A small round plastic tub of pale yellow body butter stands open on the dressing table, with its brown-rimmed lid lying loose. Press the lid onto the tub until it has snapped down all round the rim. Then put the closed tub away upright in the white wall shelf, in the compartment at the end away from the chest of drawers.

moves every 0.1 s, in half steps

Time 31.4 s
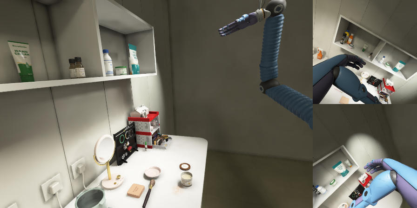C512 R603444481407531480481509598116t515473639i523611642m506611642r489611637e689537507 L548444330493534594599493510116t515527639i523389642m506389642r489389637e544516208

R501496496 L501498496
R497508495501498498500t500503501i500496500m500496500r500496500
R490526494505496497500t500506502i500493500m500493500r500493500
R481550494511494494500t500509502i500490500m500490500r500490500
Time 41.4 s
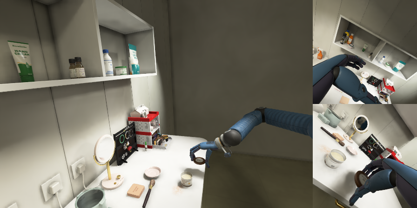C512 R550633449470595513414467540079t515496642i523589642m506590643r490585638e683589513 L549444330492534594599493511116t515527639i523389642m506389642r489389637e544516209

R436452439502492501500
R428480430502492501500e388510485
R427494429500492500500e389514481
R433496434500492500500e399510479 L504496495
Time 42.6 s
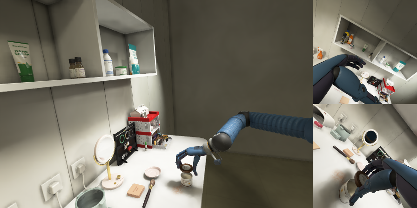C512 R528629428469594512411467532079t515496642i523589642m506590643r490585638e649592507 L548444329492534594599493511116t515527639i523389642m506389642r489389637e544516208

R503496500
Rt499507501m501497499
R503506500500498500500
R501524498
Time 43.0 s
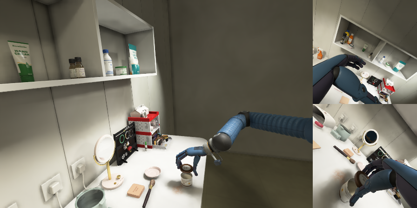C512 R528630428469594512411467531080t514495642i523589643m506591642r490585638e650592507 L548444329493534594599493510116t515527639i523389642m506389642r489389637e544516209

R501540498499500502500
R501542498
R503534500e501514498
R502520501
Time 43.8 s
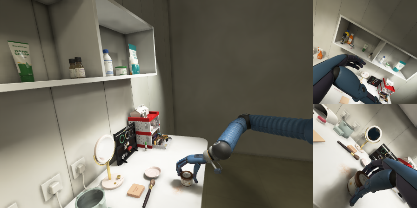C512 R528641428468594511411466532080t514495642i523589642m506591642r490585638e651597507 L548444329493534594599493510116t515527639i523389642m506389642r489389637e544516209

Rt501507502m500496500
hold
hold
R503498500t501504501i500496500m500498500r500499500
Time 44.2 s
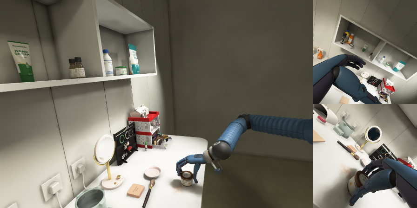C512 R528641428468594511411466532080t515495642i523590643m506591642r490585638e651597507 L548444329493534594599493510116t515527639i523389642m506389642r489389637e544516209

R503496500t499500500i500499500m500500499r500499500
Rt499499500i500501500m500501500r500501500
Rm500501500
Rt500499500i500501500m500501500r500502500
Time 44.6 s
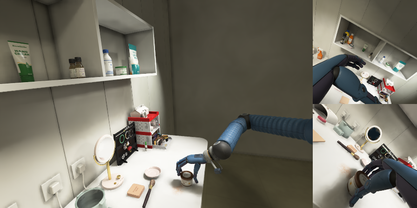C512 R528641428468594511411466532083t514494642i523591643m506592642r489586638e651597507 L548444329493534594599493510116t515527639i523389642m506389642r489389637e544516209

Ri500501500m500501500r500502500
Rt500495501i500505500m500504500r500505500
R501494498t500494501m500504500r500508500
R501478498t501496500i500503500r500508500
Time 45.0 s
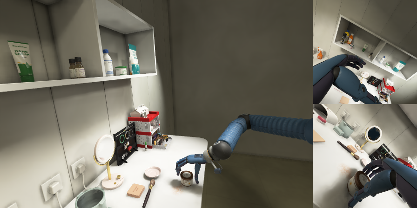C512 R528640428468594511411466532092t514489643i523596643m506596642r489593638e651597507 L548444329493534594599493510116t515527639i523389642m506389642r489389637e544516209

R505462497500500497500t501497499m499500500
R525464493496500489500t501499499m500499500
R544474486493500483500t500499499
R547490483494498482500e506480505
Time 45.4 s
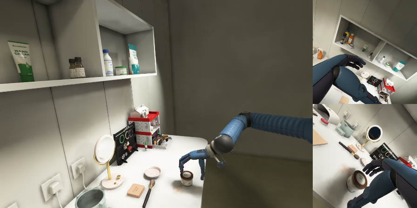C512 R535635426476597508409475532092t515488642i523596643m506595642r489596638e651593507 L548444329493534594599493510116t515527639i523389642m506389642r489389637e544516209

R539500486495498485500t500499498
R522510493495500490500
R510520495
R503524497
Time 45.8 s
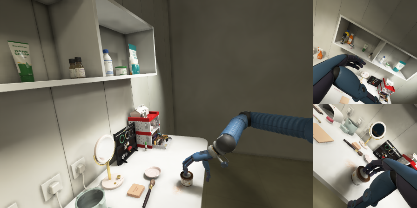C512 R539637425481598506408480533093t515488641i523596642m506596641r489596638e652592508 L548444329493534594599493510116t515527639i523389642m506389642r489389637e544516209

R501526498m500500501
R502536501i500499500
R502542501i500498500
R500540500m500498503
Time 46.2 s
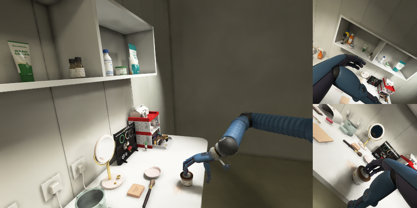C512 R539639424476597507409475532095t515488641i523598641m506598639r489596638e654594508 L549444329493534594599493510116t515527639i523389642m506389642r489389637e543516209

Ri500496501
Rm500496504
Ri501495502m501496505
R500532503i501495502m501496505
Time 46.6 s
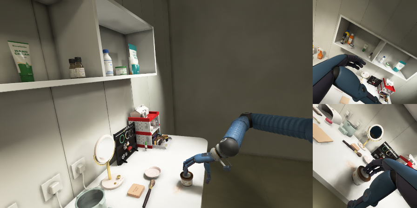C512 R539639424475596508409473532095t515488641i522598641m505597640r489596638e654595508 L548444329493534594599493510116t515527639i523389642m506389642r489389637e543517209

R500518503i501494502m501495505
R497502503i501494502m501495505
R492486503496500486500e483478498
R485476505498500493500i500496501m500497504
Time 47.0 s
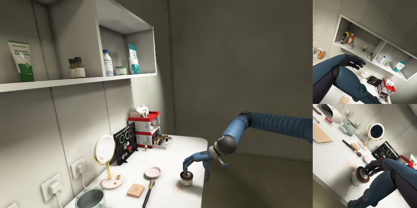C512 R538637425478597508408477533089t515488641i524592643m506592644r489596638e653593508 L548444330493534594599493511116t515527639i523389642m506389642r489389637e543517209

R470482511500498503500i500501499
R457492516504498511500i500503499m500502498
R458510514504500514500
R470520511504500511500t500500502i499500499m500501497r500498500
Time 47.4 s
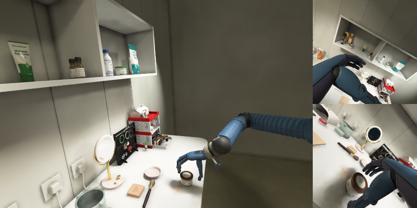C512 R529637428471595509410470531092t515487641i524594642m506594643r489596638e650594507 L548444329493534594599493510116t515527639i523389642m506389642r489389637e544516209

R486528507502500507500t500502503i499500500
R499526502502500504500t500506501i500497500m500498499
R504516498t500501501i501500500m500499500
Rt500499499i501500500
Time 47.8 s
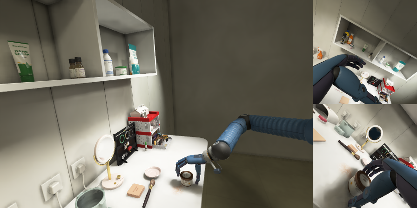C512 R528642429469594510411467531086t515491644i523592642m506593642r489595638e651598506 L548444330493534594599493510116t515527639i523389642m506389642r489389637e544516209

Rt500499500i500501500m500501500
Rt500502499i499498500m500498500r500498500
Rt500506498i499495500m500495500r500495500
Ri500495500r500495500
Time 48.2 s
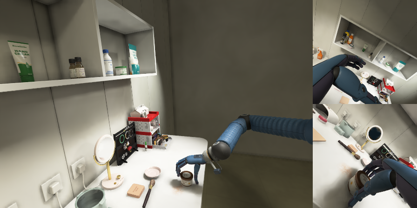C512 R528642429469594510411467531084t515491642i523590642m506590642r489591638e651598506 L548444329493534594599493510116t515527639i523389642m506389642r489389637e544516209

Ri500495500m500495500r500495500
Rt500498500i500495500m500501500r500495500
Rt500504502i500497500m500498500r500495500
Rt500510503i500496500m500497500
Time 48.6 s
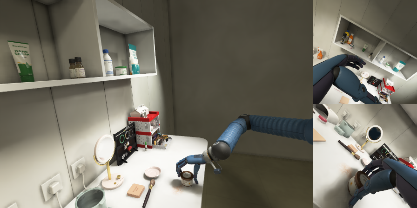C512 R528642429469594510411467531081t515492642i523588642m506589642r490585638e651598507 L548444329493534594599493510116t515527639i523389642m506389642r489389637e544516209

Rt500515503i499494499m500495499
hold
Rt500510502i499492499r500498500
Rm500494499
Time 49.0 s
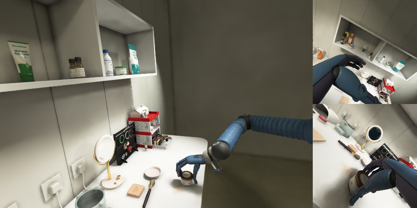C512 R528642429469594510411467531078t515496642i523588642m506590642r489585638e651598507 L548444329493534594599493510116t515527639i523389642m506389642r489389637e544516209

hold
hold
R501492498 L504494498
R500482500e502516494 L507484498e486500517
